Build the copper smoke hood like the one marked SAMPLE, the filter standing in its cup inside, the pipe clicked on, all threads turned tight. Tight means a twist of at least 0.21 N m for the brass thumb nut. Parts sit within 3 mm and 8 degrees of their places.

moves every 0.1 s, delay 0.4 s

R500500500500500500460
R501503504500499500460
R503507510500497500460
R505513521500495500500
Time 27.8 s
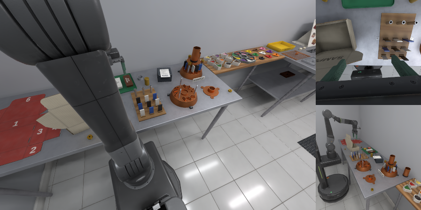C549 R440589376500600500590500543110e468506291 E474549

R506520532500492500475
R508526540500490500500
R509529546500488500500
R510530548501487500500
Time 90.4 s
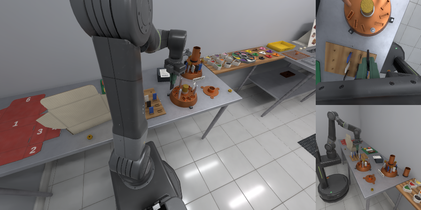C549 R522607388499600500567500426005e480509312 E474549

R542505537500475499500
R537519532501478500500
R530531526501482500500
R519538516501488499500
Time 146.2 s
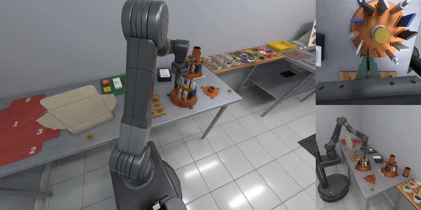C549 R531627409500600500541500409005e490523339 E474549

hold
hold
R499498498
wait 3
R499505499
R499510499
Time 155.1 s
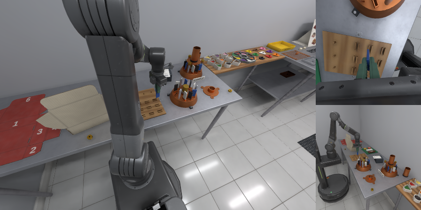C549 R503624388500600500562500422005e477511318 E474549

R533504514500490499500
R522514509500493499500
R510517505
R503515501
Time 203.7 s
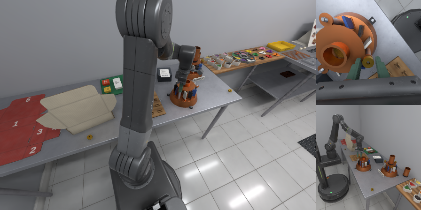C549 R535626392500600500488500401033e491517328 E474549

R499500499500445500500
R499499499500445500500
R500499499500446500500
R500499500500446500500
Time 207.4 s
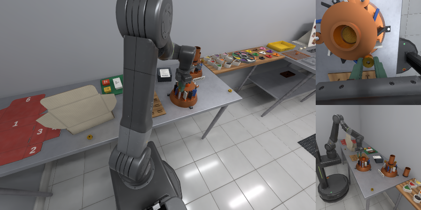C549 R535626392500600500523500403025e491517328 E474549

hold
hold
hold
R499499499500513500500
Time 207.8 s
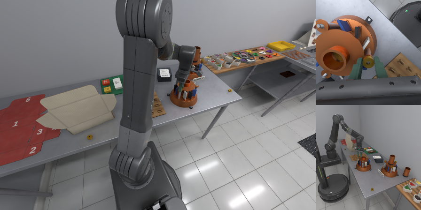C549 R535626392500600500450500414027e491517328 E474549

R499499499500528500500
R499499499500538500500
R500499499500543500500
R500499499500541500500
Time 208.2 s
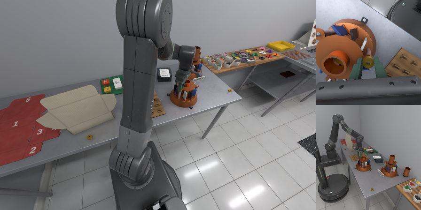C549 R535626392500600500440500420026e491517328 E474549

R500499499500534500500
R500499499500521500500
hold
hold
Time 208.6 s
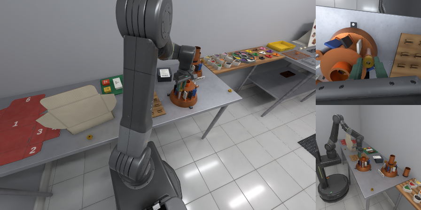C549 R535626392500600500410500457027e491517328 E474549

hold
R500499499500500499510
R500499499500500499509
hold
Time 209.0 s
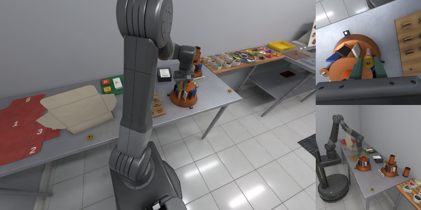C549 R535626392499600500401499489026e491517328 E474549

hold
hold
hold
hold
hold
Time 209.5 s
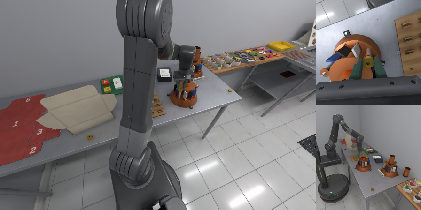C549 R535626392500600499401500489035e491517328 E474549

R499493499
R499485499
R499478499
R499474499
R499477500
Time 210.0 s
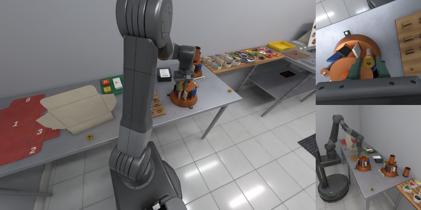C549 R535626392500600500401500489035e491517328 E474549

R499484499
R500492499
R500497499501500500500
hold
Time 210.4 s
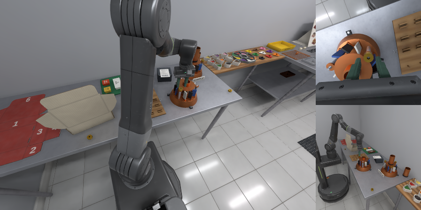C549 R535618392500600500401500489035e489515324 E474549

hold
B500499500
B498493500
B493482500
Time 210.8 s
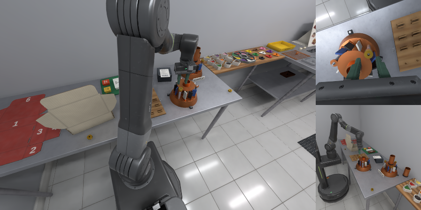C549 R535613392500600500401500489035e488514323 E474549

B488470500
B485459500
B482450499
B480445499
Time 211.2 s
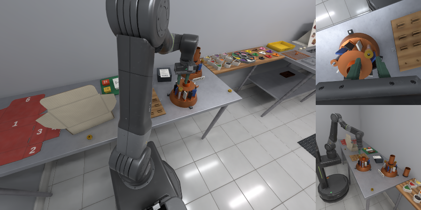C549 R536613392500600500401501489035e491514323 E474549

B479443499
B479443500
B481447500
B483454500
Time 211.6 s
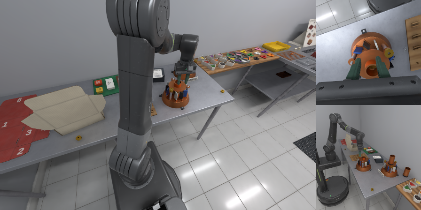C549 R535613392500600500401500489035e492514323 E474549

B486463499
B490473500
B495486500
hold
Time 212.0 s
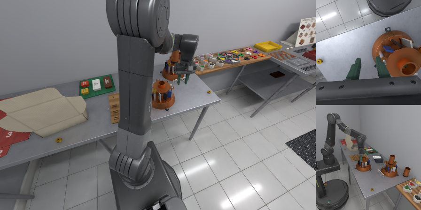C549 R535614392500600500401500489035e488514323 E474549

hold
hold
hold
hold
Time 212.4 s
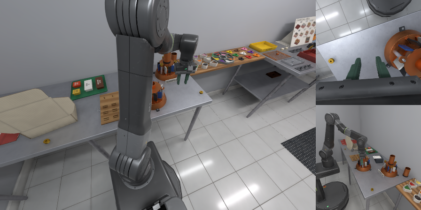C549 R534613392500600500401500489035e487514322 E474549

hold
hold
E509497
E531489
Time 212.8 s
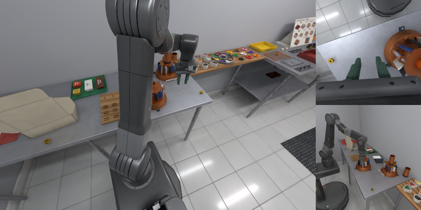C549 R535613392500600500401500489035e488514323 E474549

E558479
E575473
E569475
hold
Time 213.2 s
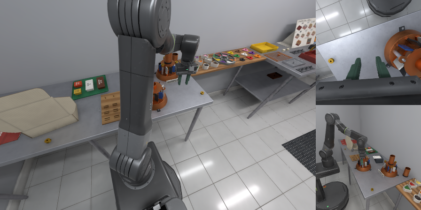C549 R538614391500600500400500491035e490514323 E475549

hold
hold
hold
hold
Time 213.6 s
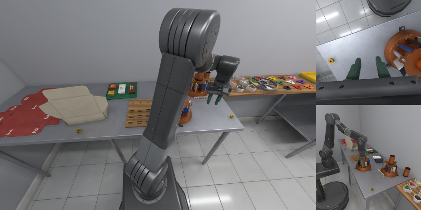C543 R584616370500600500402500521035e518516319 E493543

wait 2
R491501498500496500508
R482502496500492500500
R470504494501487500500
R459506492501481500500
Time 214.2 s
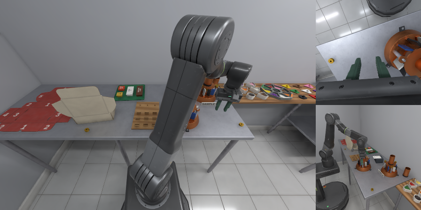C542 R588616368500600500403500523035e520517318 E494542

R450507490501476499500
R444508489502474499500
R441509489502473500500
R440509489501473500500
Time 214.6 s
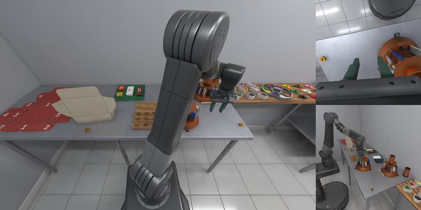C542 R578618366500600501400500508043e515515316 E494542

R440509490501472500500
R441510490501472500500
R441510491501473499500
R441509493502472499500
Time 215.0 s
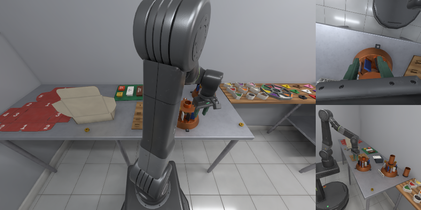C542 R550622361501600503407502464043e500509303 E494542

R440509494502472499500
R440509494501472499500
R440510495501472499500
R440510497501472499500
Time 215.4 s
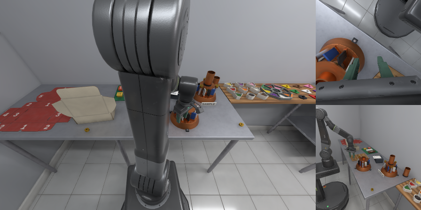C542 R528626358501600505426504432043e493508295 E494542

R440509498501473499500
R440509499501473499500
R439510500501472499500
R439510501501472499500
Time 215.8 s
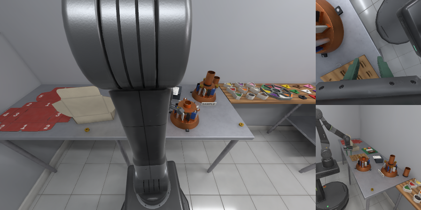C542 R499631356502600508467508406043e491508286 E494542

R439509502501472499500
R439509503501472498500
R439510504502472498500
R438510504502472498500
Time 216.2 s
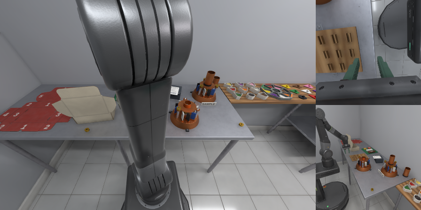C542 R473635355501600510508510401043e489508291 E494542

R439510505501473498500
R439509506501473498500
R439509508501472497500
R439510508501472497500
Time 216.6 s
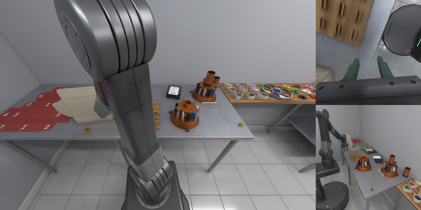C542 R447640356501599513549510414043e477509300 E494542

R440510509501473497500
R441509509501473497500
R441509509502473496500
R443509509502474496500
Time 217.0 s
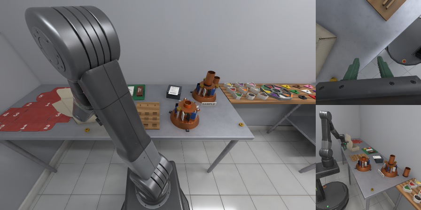C542 R424643359501599514578508437043e464513306 E494542

R449508508501477497500
R458507507501480498500
R471504505501486499500
R482502502500491499500
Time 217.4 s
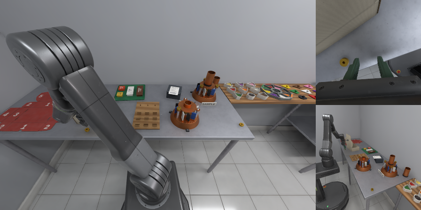C542 R398648363501599516597503474043e446521311 E494542

R492501501
hold
hold
hold
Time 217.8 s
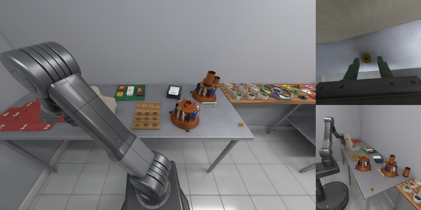C542 R381651365500599517600499502043e433529314 E494542

hold
hold
R502499500
R503499500
hold
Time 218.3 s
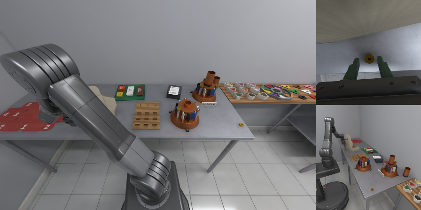C542 R380651366500599517600500502043e433529314 E494542

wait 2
R501508498
R501516497501499501500
R501519498
R501516499500500500500
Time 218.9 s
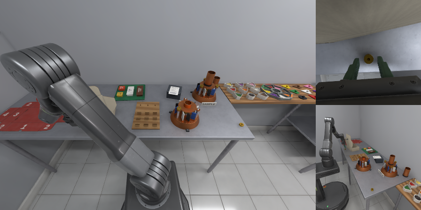C542 R380651366500599517600500502043e433529314 E494542

R501509499
hold
hold
R501499500500500500479
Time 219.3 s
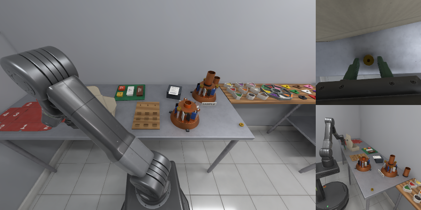C542 R380656365499598518600500503043e430531315 E494542

hold
hold
hold
hold
hold
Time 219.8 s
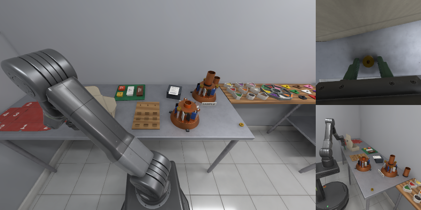C542 R380659365500598518600500503043e429533315 E494542

hold
hold
R502490500
R506480500500499500500
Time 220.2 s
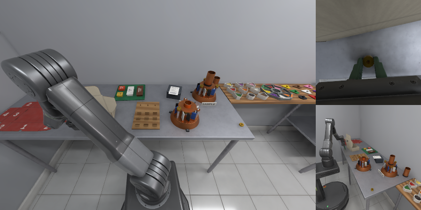C542 R381659365500598518600500503025e429533316 E494542

R518475501500495500500
R533475502499491500500
R547479503498488499500
R557484503498485499500
R561486503499484499500
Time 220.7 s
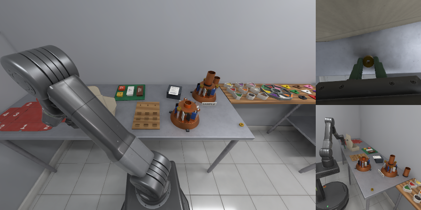C542 R382654365500598518600500504025e432530315 E494542

R562486504499484499500
R562487504499484499500
R562487505499484499500
R562486506499484499500
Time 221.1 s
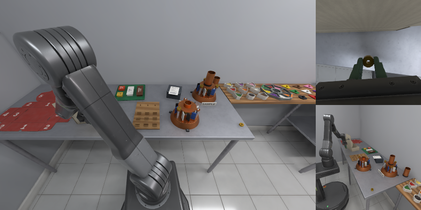C542 R404645366497599515597500524025e447521313 E494542

R561487507499484499500
R561487509499484499500
R561486511500484499500
R561486513500484499500
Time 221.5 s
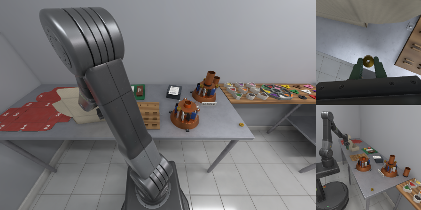C542 R430640368494599512588500547025e465513309 E494542

R560487515500483499500
R559487517499483499500
R558486518499484499500
R558486521500484500500
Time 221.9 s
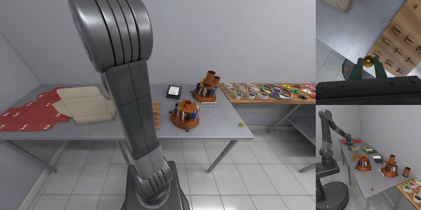C542 R457634372491599510574500567025e479510305 E494542

R558487523500483500500
R557487525500484500500
R556486527500484500500
R556486528501484500500
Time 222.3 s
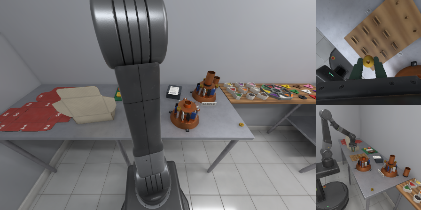C542 R485627380488599506552501585025e488509306 E494542

R556487528501484500500
R555487528500484501500
R554487528500484501500
R553487527501484501500
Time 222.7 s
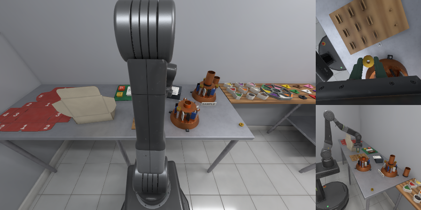C542 R510622391486599503529501596025e494512316 E494542

R549490525501485501500
R539501519501488501500
R527512513501492500500
R513517507501496500500
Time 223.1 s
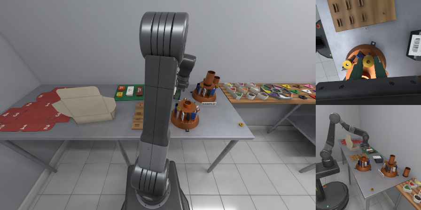C542 R534616403484599500505501600025e504517329 E494542

R504516502
R500509499
R499503498
hold
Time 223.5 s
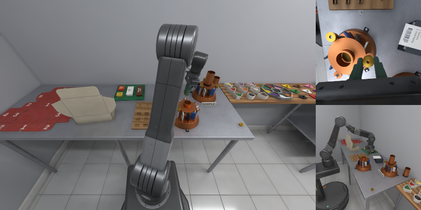C542 R547620410482598498492500600025e511524339 E494542

hold
hold
hold
R498498499
